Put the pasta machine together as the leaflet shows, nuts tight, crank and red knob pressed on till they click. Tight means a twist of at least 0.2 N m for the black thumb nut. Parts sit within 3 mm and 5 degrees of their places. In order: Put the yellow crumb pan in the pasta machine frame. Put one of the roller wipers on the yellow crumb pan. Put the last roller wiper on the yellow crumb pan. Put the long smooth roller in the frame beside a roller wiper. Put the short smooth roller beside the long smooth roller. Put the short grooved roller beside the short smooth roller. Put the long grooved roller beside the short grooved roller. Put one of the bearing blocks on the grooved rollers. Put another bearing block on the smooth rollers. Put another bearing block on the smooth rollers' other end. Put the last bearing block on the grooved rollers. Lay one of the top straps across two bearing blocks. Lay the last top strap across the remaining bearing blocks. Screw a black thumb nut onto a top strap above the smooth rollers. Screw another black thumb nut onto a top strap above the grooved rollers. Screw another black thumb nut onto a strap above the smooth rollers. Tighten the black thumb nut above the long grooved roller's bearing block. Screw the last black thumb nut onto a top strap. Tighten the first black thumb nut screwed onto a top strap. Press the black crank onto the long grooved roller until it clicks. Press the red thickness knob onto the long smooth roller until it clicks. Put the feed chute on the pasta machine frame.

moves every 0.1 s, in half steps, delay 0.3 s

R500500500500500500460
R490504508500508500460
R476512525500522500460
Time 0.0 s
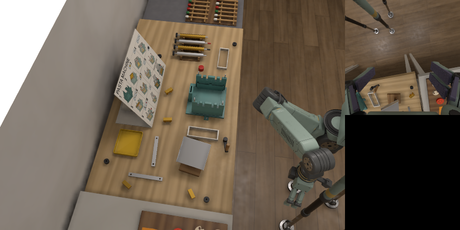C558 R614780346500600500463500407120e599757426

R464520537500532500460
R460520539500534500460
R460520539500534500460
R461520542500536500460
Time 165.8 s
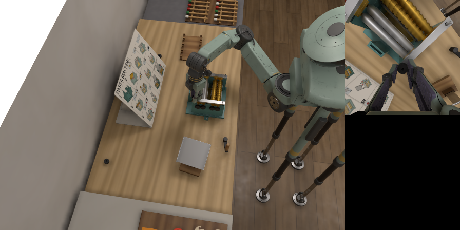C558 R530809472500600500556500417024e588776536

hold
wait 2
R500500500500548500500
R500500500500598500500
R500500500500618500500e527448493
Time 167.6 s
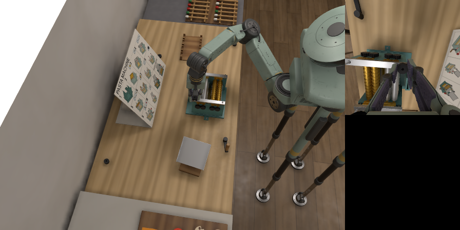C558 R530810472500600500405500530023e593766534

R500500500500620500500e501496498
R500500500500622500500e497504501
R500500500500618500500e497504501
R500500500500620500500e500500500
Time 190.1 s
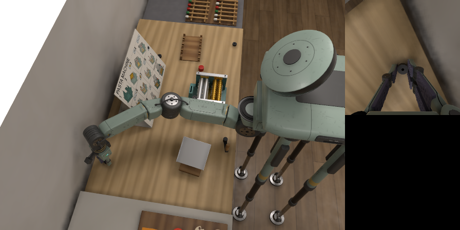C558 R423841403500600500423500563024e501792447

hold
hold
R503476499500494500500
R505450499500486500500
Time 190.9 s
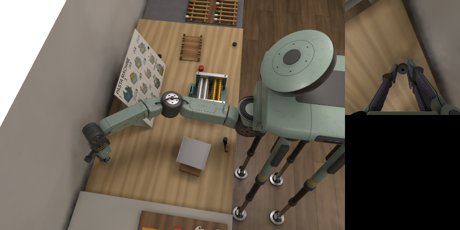C558 R425832403500600500416500554023e502787448

R577462504501440498500
R579466505499440497500e527470556
R580468503499440497500e529470552
R581468504499440497500e528480550
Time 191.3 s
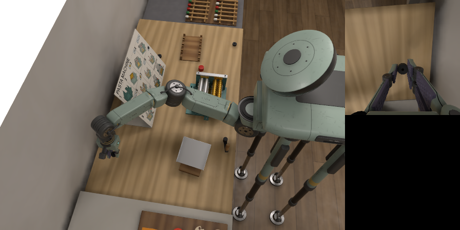C558 R439821404499600501401499513023e506782461

R579468505499440497500
R577470504499442497500
R568472503501450498500
R554478504501458498500
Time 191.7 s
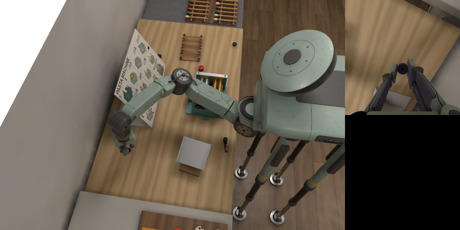C558 R456814405499600500405499468023e513777472

R529488501499476497500
hold
R502500501501500498500
R500500500
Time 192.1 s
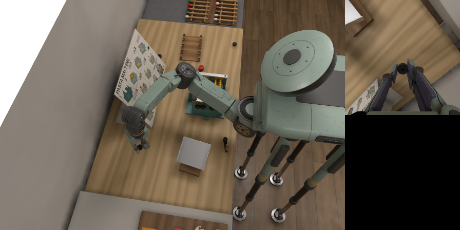C558 R468809406499600500419499442023e516776477

hold
B499497500
B497493500
B495488500
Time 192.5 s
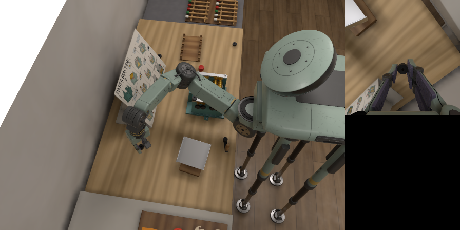C558 R468809406500600500419500442023e516776477

B493484500
B492480500
B490475500
B489471500
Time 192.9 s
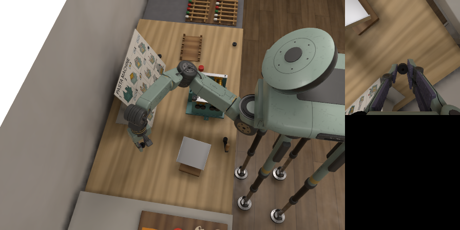C558 R470809410500600500419500442023e518776481

B487468500
B486465500
B485462500
B484460500
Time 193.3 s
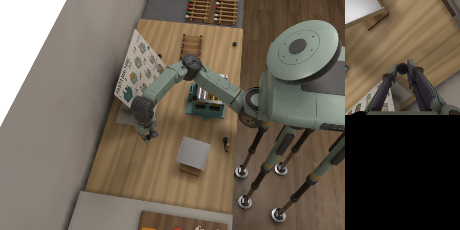C558 R477809421500600500419500442023e525776492

B483459499
B483458499
B483457500
B482456500
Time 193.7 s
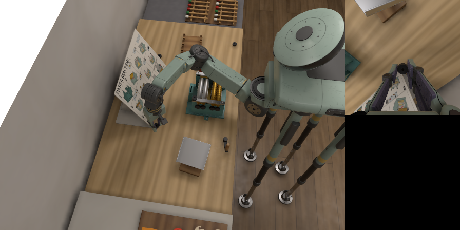C558 R487809437500600500418500442023e535776508

B483457500
B483458500
B484460500
B485462500
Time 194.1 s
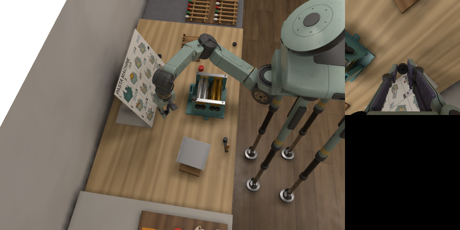C558 R497809455500600500418500442023e545776526

B486465500
B487468500
B488471500
B489473500
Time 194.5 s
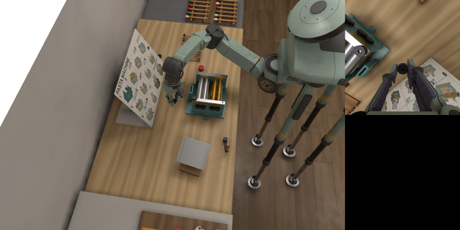C558 R506809470500600500418500442023e555776541

B491478499
B493482500
B495488500
B497492500
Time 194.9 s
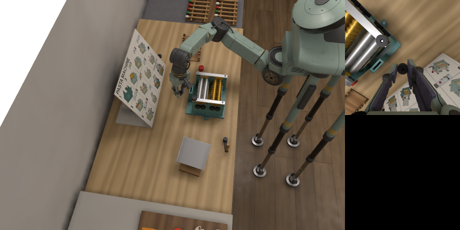C558 R513809481500600500418500442023e561776552

hold
hold
hold
hold
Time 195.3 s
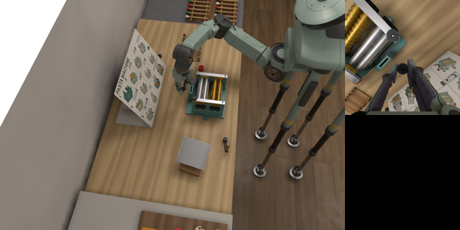C558 R515809484500600500418500442023e563776555

hold
R520492510500482500500e519478516
R543484519500462500500e531472530
R562476525500448500500e533486538
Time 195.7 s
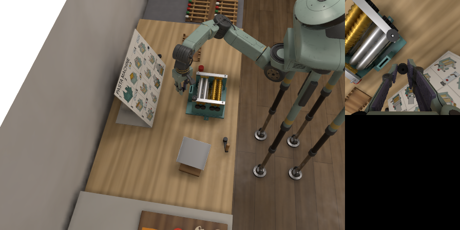C558 R515809484500600500418500442023e563776555

R568474527501440498500
R570472531501438498500e535494539
R570472531499438497500e542484539
R570472531499438497500e538490537
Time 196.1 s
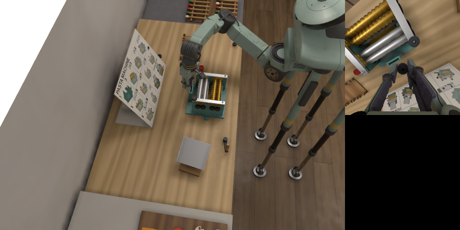C558 R527805489499600501444500417023e570772563

R570472531501436498500e544484536
R570472531501436498500e543486533
R573472530501436498500e549484532
R571472529501438498500e543492530
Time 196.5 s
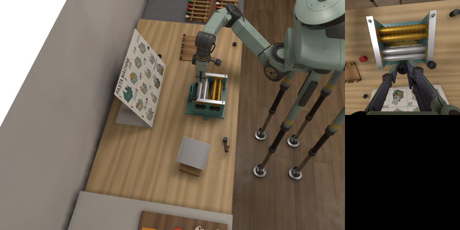C558 R542799495499600500487500401023e579769571

R571472529501436498500e545492530
R569476530502436497500e539500528
R566484530502436497500e542500527
R557508525499438497500e526522527
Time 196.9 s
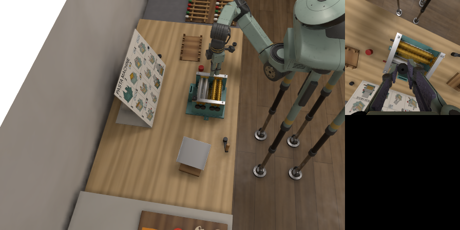C558 R557793502499600500534501406023e589767578

R545532518499442497500e504546524
R526546511501458498500e503540518
R509546505501476498500e512518514
R502530501e514504511
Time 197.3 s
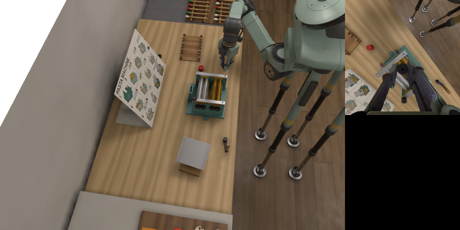C558 R570794507499600500572500431023e595772584

R500510500500496500500e507500504
hold
hold
hold
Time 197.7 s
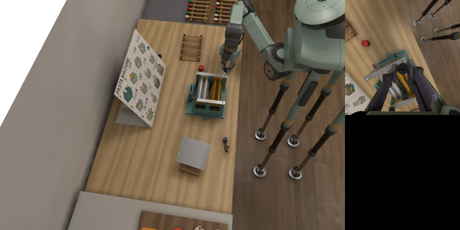C558 R571801507500600501579500439023e597774586

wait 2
R501502503
R501504503498500499500
R501508503
R499512502
R500518500
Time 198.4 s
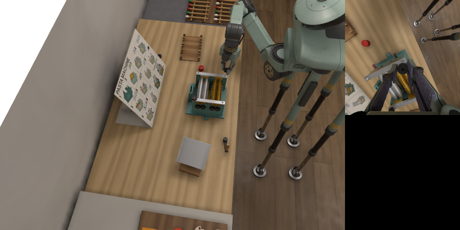C558 R571801508500600500580500439023e597775587

R500520500
R500520500
R500520500
R500516500
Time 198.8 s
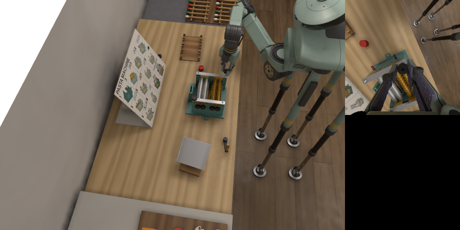C558 R571804508500600500580500439023e597777588

R500512500
hold
hold
hold
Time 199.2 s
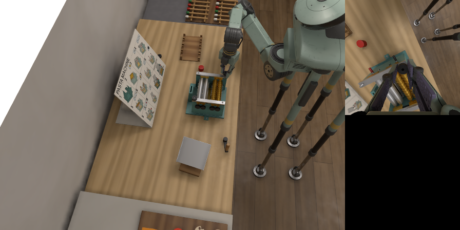C558 R571808508500600500580500439023e597780588

R500504500
R500508500
R500508500
R500506500500508500500
R500502500500550500500e533462503
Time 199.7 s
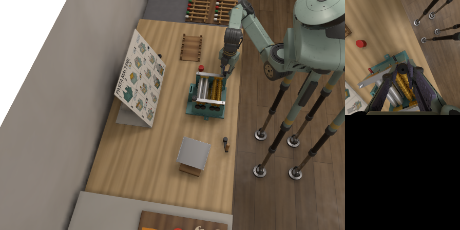C558 R571809508500600500580500439023e597780588

R500502500500594500500
R500502500500614500500e569422497
R500502500500618500500e563430491
R500502500500620500500e532466493
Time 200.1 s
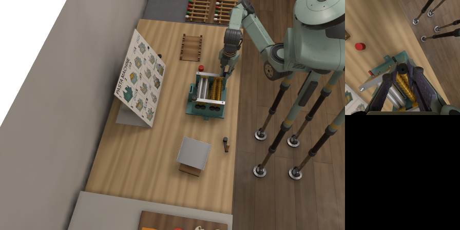C558 R571809508500600500562500422023e603773589

R500502500500618500500e508492498
R500502500500618500500e497502501
R500502500502620501500e499500502
R500502500502616501500e496502500
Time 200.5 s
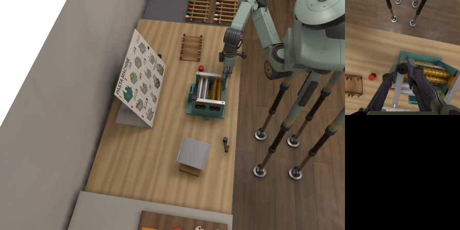C558 R571809508500600500480500402023e611764588

R500502500500616500500e500500500
R500502500500618500500e504494498
R500502500500620500500e501498498
R500502500500620500500e500500500
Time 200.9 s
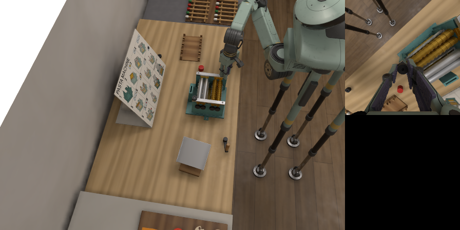C558 R571810508500600500412500453023e610764588

R500502500500618500500e496502500
R500502500500620500500e498500499
R500502500500618500500e496504500
R500502500500620500500e498502499
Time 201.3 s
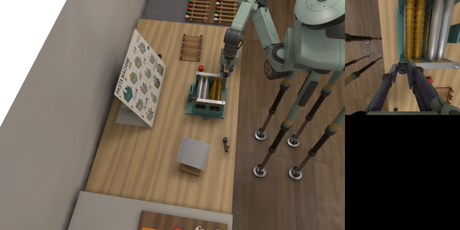C558 R571810508500600500408500539023e611764588

R500502500500618500500e503496499
R502502501500618500500e502500501
R502502501500620500500e500502500
R502502501500618500500e497504501
